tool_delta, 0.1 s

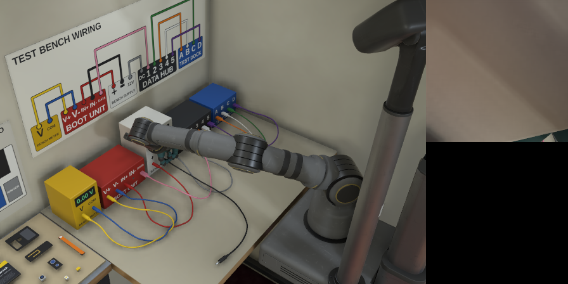R -123 961 1149, -2 100 1, 65 0 76, 0, tips 14 34 90, 16 45 92, 6 37 54. Base. Camera 995, 1 61 80, 100 -2 0

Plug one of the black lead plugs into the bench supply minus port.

R499500500500500500502t500494500i499507500m500499508 B500500500
